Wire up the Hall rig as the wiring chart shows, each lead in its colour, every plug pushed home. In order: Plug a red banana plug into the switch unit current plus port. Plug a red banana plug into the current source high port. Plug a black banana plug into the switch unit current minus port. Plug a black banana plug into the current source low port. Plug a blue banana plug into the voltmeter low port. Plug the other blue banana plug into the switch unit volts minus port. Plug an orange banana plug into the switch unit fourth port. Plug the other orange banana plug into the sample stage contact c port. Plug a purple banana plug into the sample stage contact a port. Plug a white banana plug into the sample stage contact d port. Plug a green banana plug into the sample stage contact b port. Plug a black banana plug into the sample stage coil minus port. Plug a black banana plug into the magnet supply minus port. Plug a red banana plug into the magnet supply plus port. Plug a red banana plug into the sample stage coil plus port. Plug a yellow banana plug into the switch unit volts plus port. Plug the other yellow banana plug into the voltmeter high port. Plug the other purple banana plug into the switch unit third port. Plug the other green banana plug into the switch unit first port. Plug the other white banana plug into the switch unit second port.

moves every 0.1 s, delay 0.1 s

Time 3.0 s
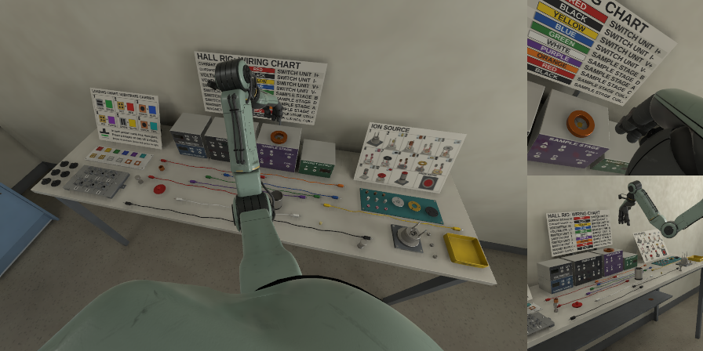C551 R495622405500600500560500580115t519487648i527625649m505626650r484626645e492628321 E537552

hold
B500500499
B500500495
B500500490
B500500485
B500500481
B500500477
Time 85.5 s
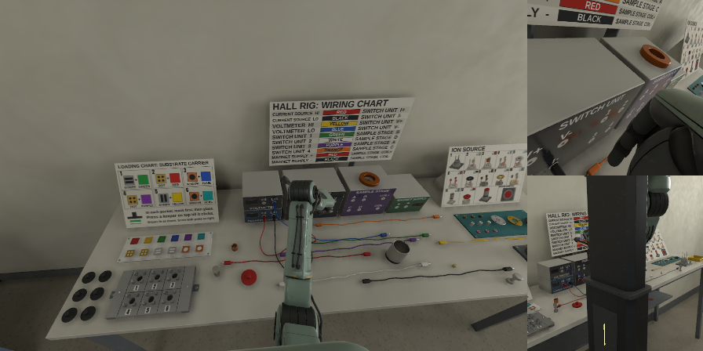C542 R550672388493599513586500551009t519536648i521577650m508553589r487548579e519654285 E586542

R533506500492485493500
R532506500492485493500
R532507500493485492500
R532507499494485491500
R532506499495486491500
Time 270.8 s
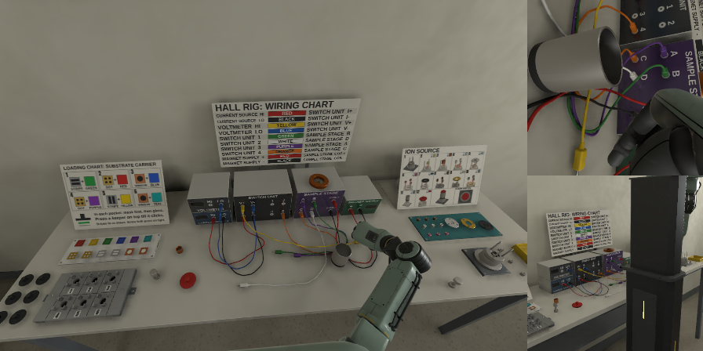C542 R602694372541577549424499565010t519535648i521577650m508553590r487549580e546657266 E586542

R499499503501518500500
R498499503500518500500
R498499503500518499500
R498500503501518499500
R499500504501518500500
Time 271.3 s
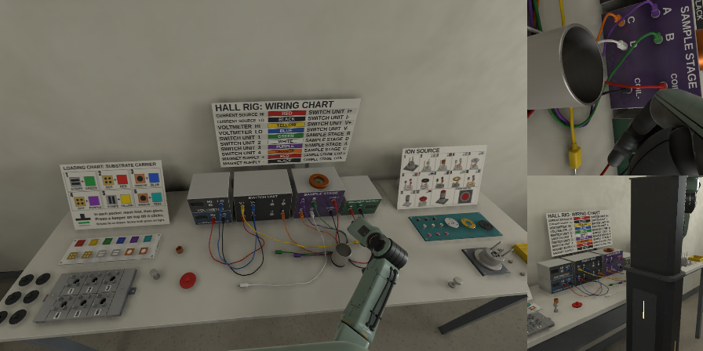C542 R602693373555577533450499587010t519535648i521577650m508553590r487549580e538661263 E586542

R499500503501518500500
R499500503500518499500
R499500504500518499500
R499500504501518500500
R499500504501518500500
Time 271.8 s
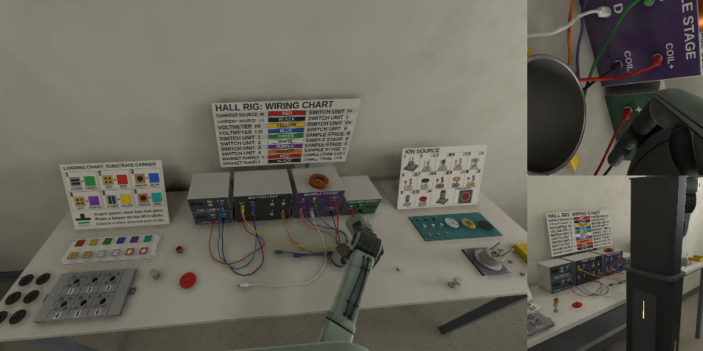C542 R602693374563577513483498598010t519535648i521577650m508553590r487549580e532662264 E586542

R499500504500518500500
R500501504500519499500
R500501503500519499500
R500500504500518500500
R500501504500518500500
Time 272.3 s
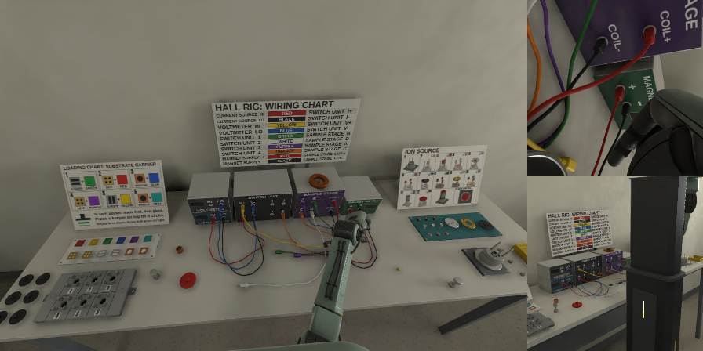C542 R602693375564577491518497598010t519535648i521577650m508553590r487549580e530660270 E586542

R500501503500517500500
R500500502500514500500
R500499502500510500500
R500500501
hold
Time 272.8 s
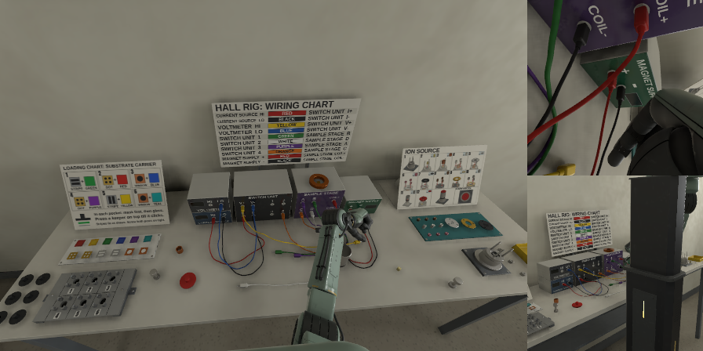C542 R602694376559577476542496591010t519535648i521577650m508553590r487549580e529656280 E586542

hold
hold
R499494500500498500500
R499488499500496500500
R499488498500492500500
R498493498500488501500
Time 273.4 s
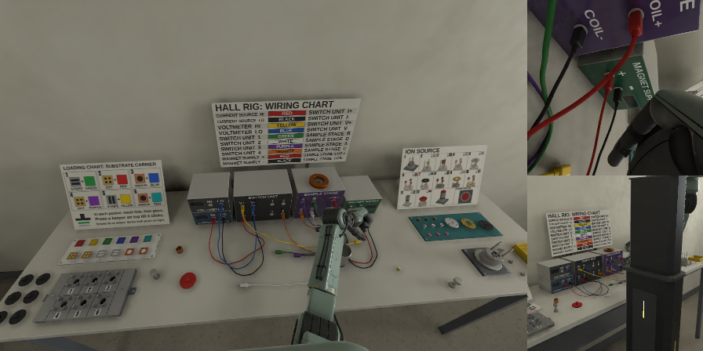C542 R602691376560577477539496592010t519535648i521577650m508553590r487549580e529656279 E586542

R498498498500485502500
R498501497500484502500
R498503497501483502500
R497504498501483502500
R498504498500483502500
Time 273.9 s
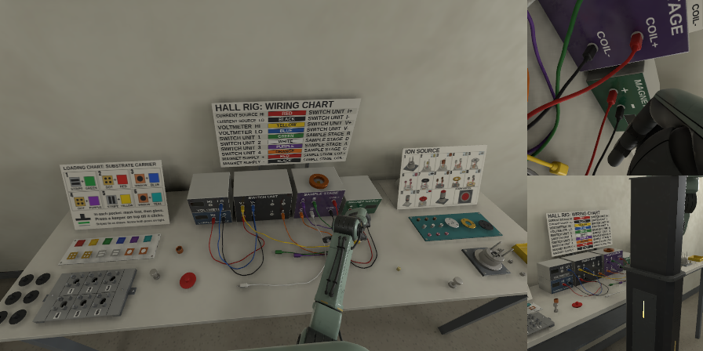C542 R600690375562578495513497599010t519535648i521577650m508553590r487549580e530660271 E586542

R498504498500483502500
R498505498500483502500
R499505497500484502500
R499504497500484503500
R499503498499485503500
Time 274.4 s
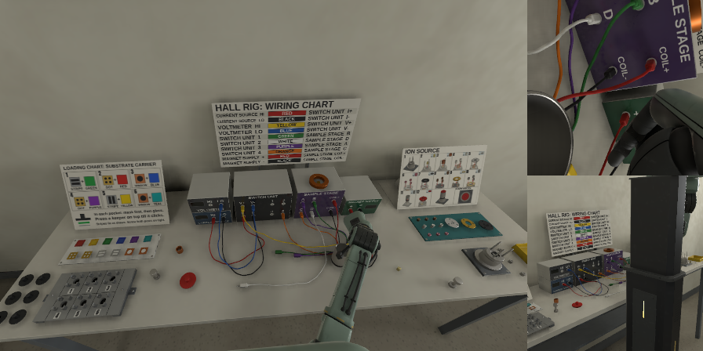C542 R599692375558580514481497598010t519535648i521577650m508553590r487549580e532662266 E586542

R499503499499487502500
R499502499500491501500
R500501500500495501500
R500500500
hold
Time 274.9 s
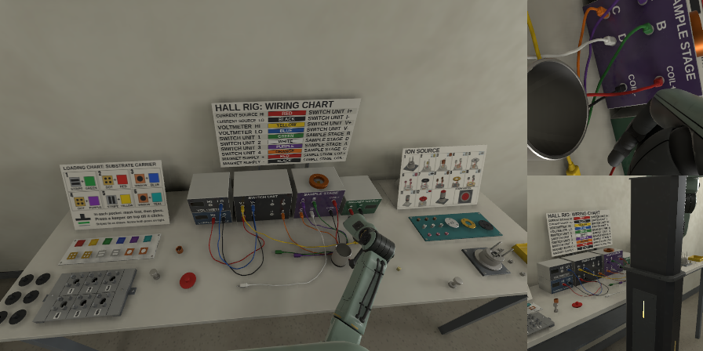C542 R598694375552582525461497592010t519535648i521577650m508553590r487549580e536661265 E586542

hold
R500510500500497500500
R499521500500494500500
R500525499500495500500
R500522499
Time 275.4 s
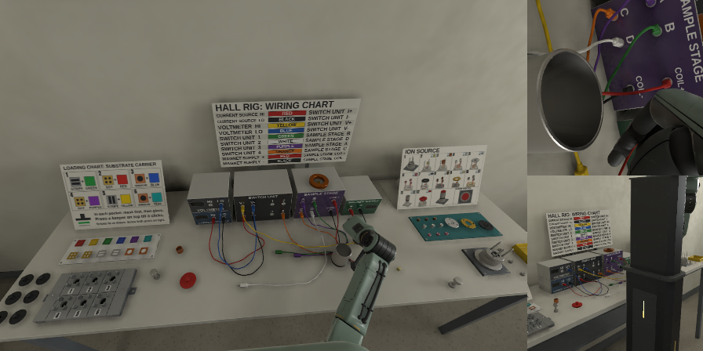C542 R598698375551582527457497590010t519535648i521577650m508553590r487549580e536661265 E586542

R500516500500499500500
R499510500
R500505500
hold
hold
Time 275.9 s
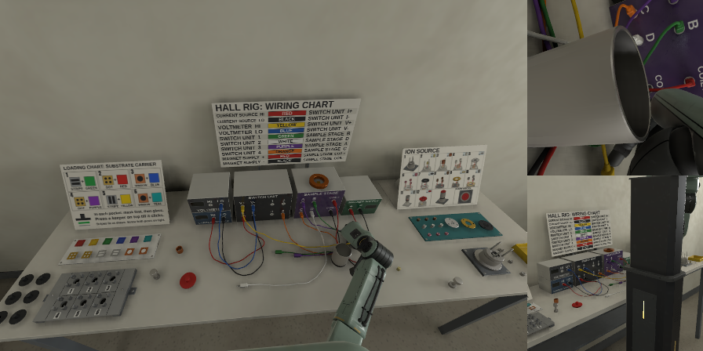C542 R598706375550582528455497589010t518535648i521577650m508553590r487549580e536661265 E586542

Rt501503501i500496500
Rt501505500i501494500
Rt501505500i501494500
Rt501506500i501493500
Ri501492499
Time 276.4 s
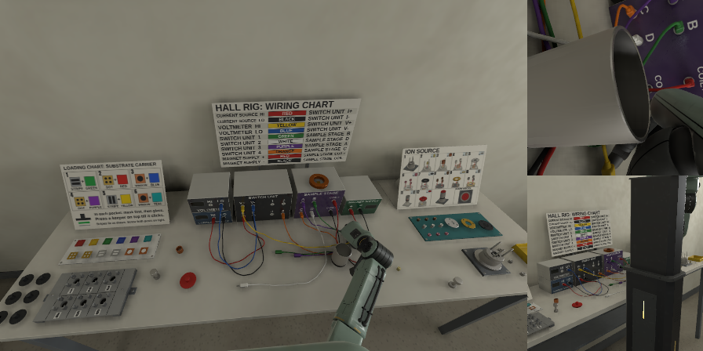C542 R598706375550582529455496589004t519540649i521573651m508553590r487549580e536661265 E586542

Rt500505500i501491499
Rt501503499i501493498
Rt502510497i502487496m500500497r500500498
Rt502517494i503481493m500499496r500500496
Rt502519493i503480492m500500496
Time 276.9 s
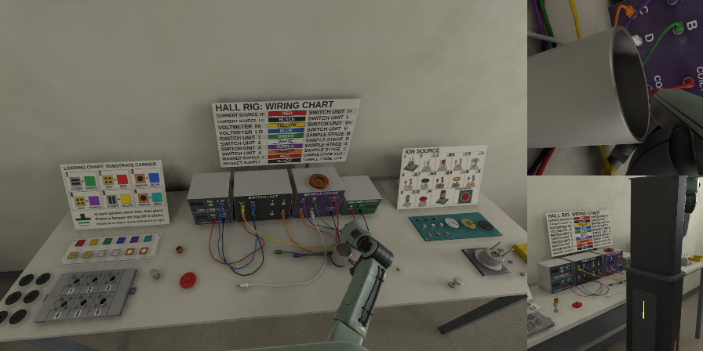C542 R598705375550582529455496589000t519542649i521569651m508553588r487549578e536661264 E586542

R499500498i504479492m500500496r500500496
R497494497t503518494m500500496r500500497
R493484498500498500500m500500496r500500497
R487474499500496500500t503513496i502485495m500500496r500501497
R478468499500493500500t503511497i501487496m500500496r500501497
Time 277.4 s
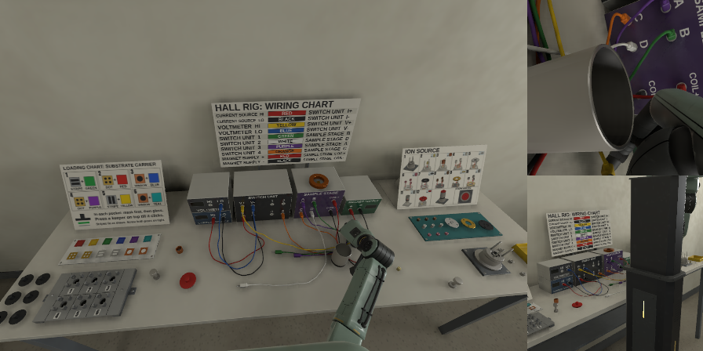C542 R595701374549582530453496588000t518543648i523569651m508552582r487549573e535662264 E586542

R468465501500489500500t503514496i501485495m500500496r500501497
R461466503499486500500t504516495i502483494r500501497
R457470504499485500500t504518494i503482493m500501498
R454474505500485501500t504520494i503480493r500501498
R452477505500485501500i503481493m500501499r500501499
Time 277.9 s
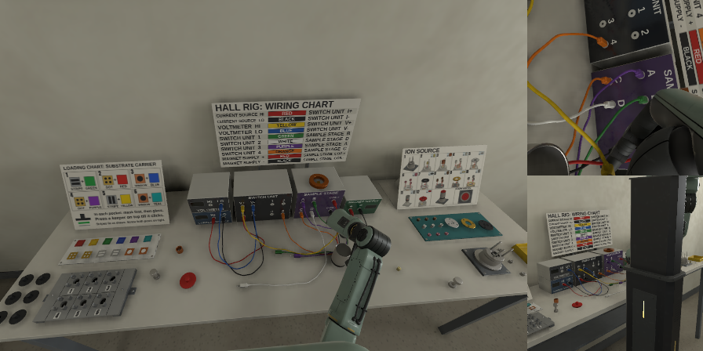C542 R576683376542581540434497575000t519542649i522568651m508553577r487551568e532662264 E586542

R451480506500485501500t504519494
R450483506499485501500
R449485506499485500500
R449486506500486500500
R448487506500486501500
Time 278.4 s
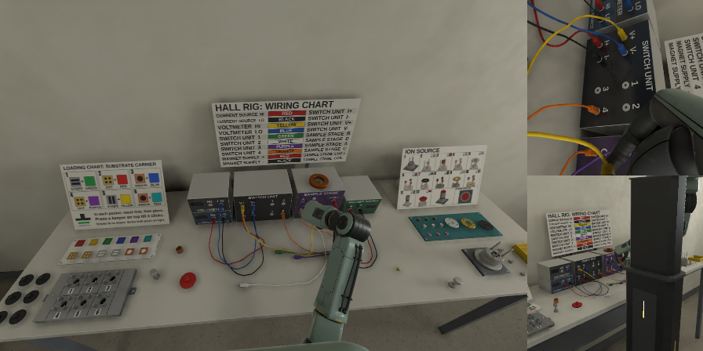C542 R545673380528582550415498552000t519543649i522569651m508554576r487551567e527662268 E586542

R448488505500487501500
R448490505500487501500
R448491504500487501500
R448491503500488501500
R448492503500488501500
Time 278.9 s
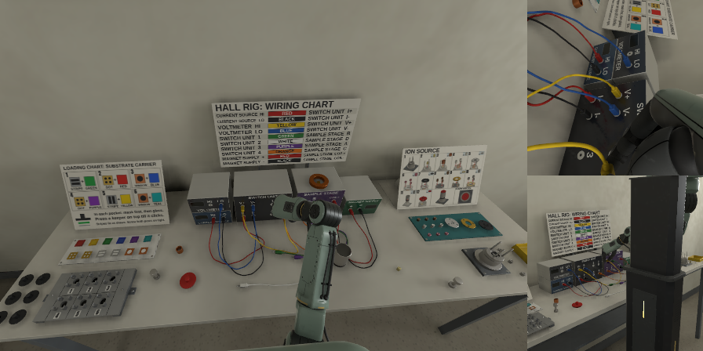C542 R519668382517582555405497532000t519543649i522569651m508554576r487551567e522661271 E586542

R447493502500488501500t505516495i502483494
R447494501500489500500t505518494i502481493
R447496499500490500500t505520493i503481493
R448497498500490501500t505517494i503483494
R448498497500490501500t504515495i502484495
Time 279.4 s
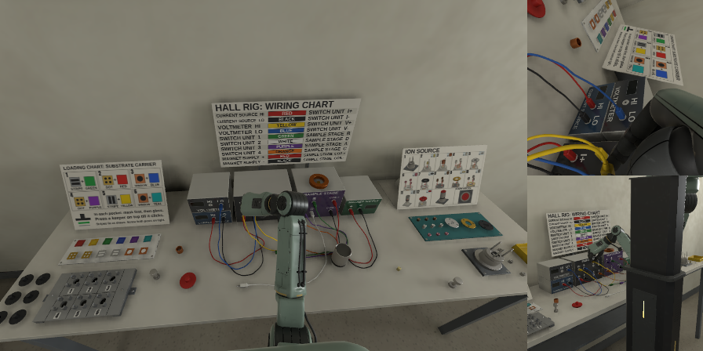C542 R486665383504582558401497511000t519543649i522569651m508554576r487551567e513659277 E586542

R448499496500491501500t504517494i503482493
R447501495500491501500t504516495i503484494
R447503495500491501500t504518494i503483494
R449507496500492500500t504520493i503481493
R451512499500493500500
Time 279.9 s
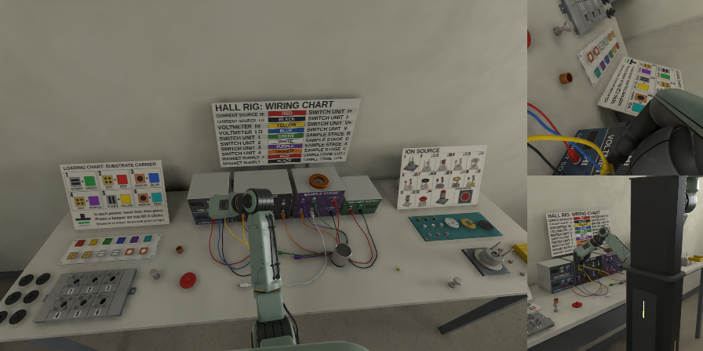C542 R460665381495582557400497496000t520542649i522569651m508554576r487551567e505658279 E586542

R460515506500495501500
R474517515500496501500
R486514520
R495509518
R500504512
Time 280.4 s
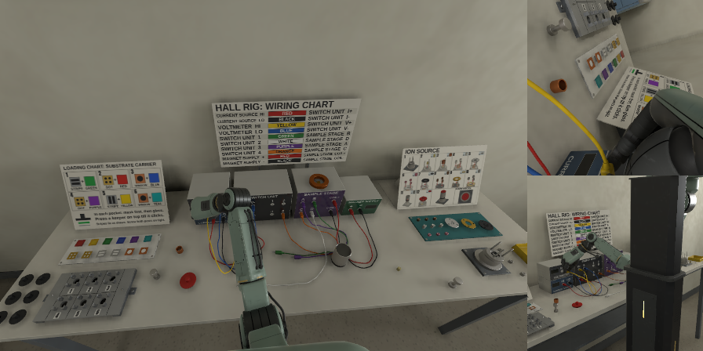C542 R443673387491582556401497488000t520543649i521569651m508554576r487551567e498654284 E586542

hold
R501499501t504516495i503484494
Rt503511497i502489497m500500499
Rt503510497i502491497
hold
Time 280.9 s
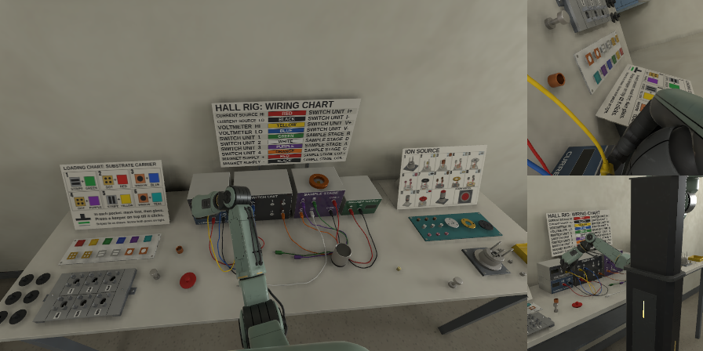C542 R443674389491582556401497488000t520542649i522569651m508554575r487551567e498653286 E586542

Ri501490497
R500500499501500500500
R500501500503499500500
R501501500505498500500
R501501500507497501500
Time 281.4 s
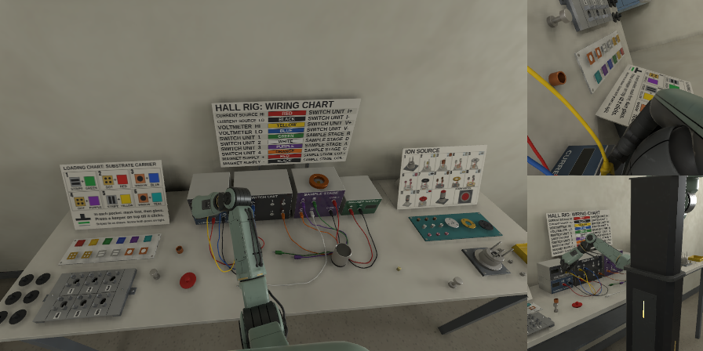C542 R443674389490580559401497487000t520543649i521570651m508554575r487551567e498654285 E586542

R501501500507497501500
R501501500507498500500
R500501500506498500500
R500502500504498500500
hold
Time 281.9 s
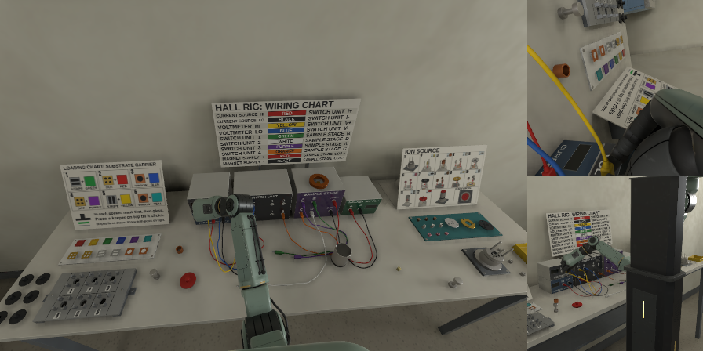C542 R443674390487573567402498482000t521543649i521570651m508554575r487551567e499656281 E586542

R500500500
Rt501509498m500500501
hold
R499499501
R499499502
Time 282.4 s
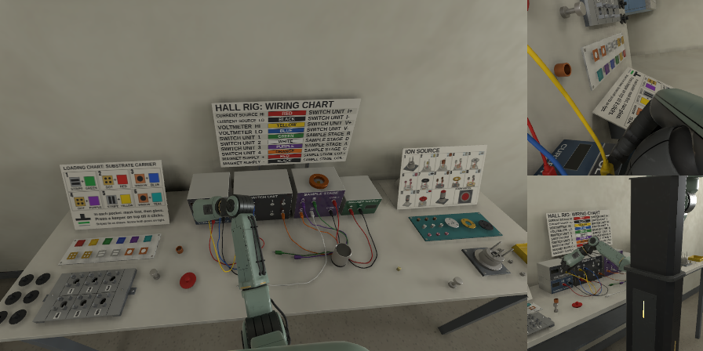C542 R443674390486572568402499482000t520542649i522569651m508554576r487551567e500656281 E586542

R499499503
R500500503
R500500503
R500499504
R499499505
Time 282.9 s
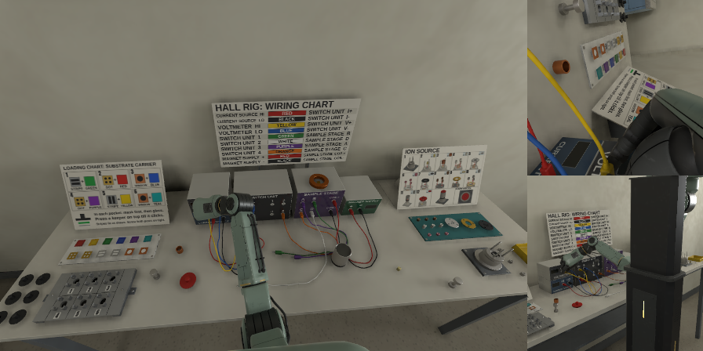C542 R443674392486572568402499482000t520542649i522569651m508554576r487551567e499655283 E586542

R499499506t501511496i502489496
R500500506t500513496i502487496
Rt500514495i502485495
Rt499516495i502483494
Rt500517494i503481493
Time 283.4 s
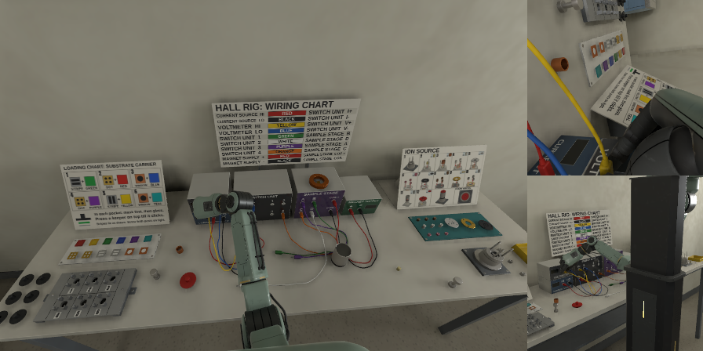C542 R443674393486572568402499482000t522543649i521569651m508554576r487551567e499655284 E586542

Rt500518494i504479493
hold
Rt499518494
Ri502479492
hold
